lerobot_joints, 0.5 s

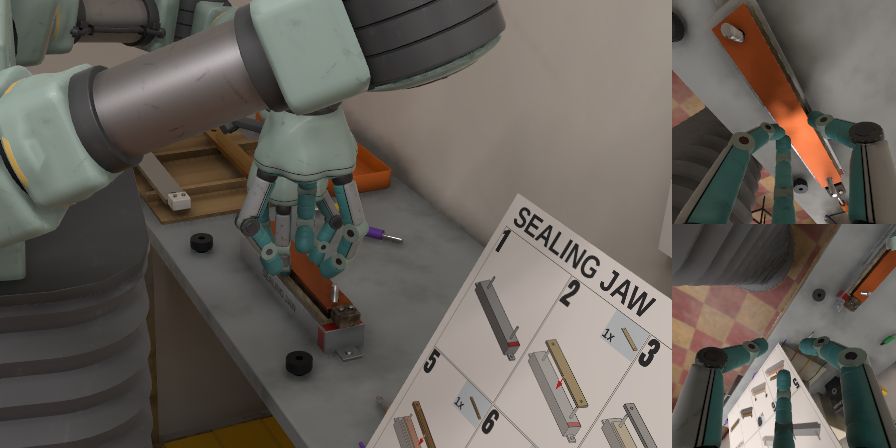R joints 119 25 -107 127 -95 85 -123, 353 -74 199, 0 0 -100, 97 24 0, 41, tips 0 -29 146, 25 14 146, -25 14 147. L joints 73 44 -82 125 -140 115 53, 394 181 52, 0 0 -100, 98 20 0, 17, tips 0 38 146, 4 -4 147, -5 -4 146. Torso joints 380. Base. Camera 132 -972 688, 24 86 -44, 97 -25 4
{"right_j1.pos": 119.2, "right_j2.pos": 24.9, "right_j3.pos": -106.7, "right_j4.pos": 127.2, "right_j5.pos": -95.1, "right_j6.pos": 85.0, "right_j7.pos": -123.3, "right_grip.pos": 29, "right_thumb_x.pos": 0.0, "right_thumb_y.pos": -29.1, "right_thumb_z.pos": 146.5, "right_index_x.pos": 25.0, "right_index_y.pos": 14.3, "right_index_z.pos": 146.4, "right_middle_x.pos": -24.6, "right_middle_y.pos": 13.9, "right_middle_z.pos": 146.7, "left_j1.pos": 73.2, "left_j2.pos": 44.0, "left_j3.pos": -81.6, "left_j4.pos": 125.2, "left_j5.pos": -140.3, "left_j6.pos": 115.3, "left_j7.pos": 52.8, "left_grip.pos": 12, "left_thumb_x.pos": 0.0, "left_thumb_y.pos": 37.6, "left_thumb_z.pos": 146.3, "left_index_x.pos": 4.3, "left_index_y.pos": -3.6, "left_index_z.pos": 146.6, "left_middle_x.pos": -5.0, "left_middle_y.pos": -3.7, "left_middle_z.pos": 145.6, "t1.pos": 379.7, "forward.pos": 0.0, "left.pos": 0.0, "turn_left.pos": 0.0}

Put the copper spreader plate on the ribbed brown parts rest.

{"right_j1.pos": 119.3, "right_j2.pos": 24.9, "right_j3.pos": -106.7, "right_j4.pos": 127.3, "right_j5.pos": -95.1, "right_j6.pos": 85.0, "right_j7.pos": -123.2, "right_grip.pos": 29, "right_thumb_x.pos": 0.0, "right_thumb_y.pos": -29.2, "right_thumb_z.pos": 146.5, "right_index_x.pos": 24.7, "right_index_y.pos": 13.7, "right_index_z.pos": 146.2, "right_middle_x.pos": -24.8, "right_middle_y.pos": 13.9, "right_middle_z.pos": 146.2, "left_j1.pos": 73.6, "left_j2.pos": 44.1, "left_j3.pos": -81.3, "left_j4.pos": 125.5, "left_j5.pos": -139.9, "left_j6.pos": 115.7, "left_j7.pos": 52.9, "left_grip.pos": 28, "left_thumb_x.pos": 0.0, "left_thumb_y.pos": -2.4, "left_thumb_z.pos": 125.9, "left_index_x.pos": -36.7, "left_index_y.pos": 21.4, "left_index_z.pos": 96.6, "left_middle_x.pos": 32.4, "left_middle_y.pos": 19.2, "left_middle_z.pos": 100.2, "t1.pos": 379.8, "forward.pos": -0.1, "left.pos": 0.1, "turn_left.pos": 0.0}
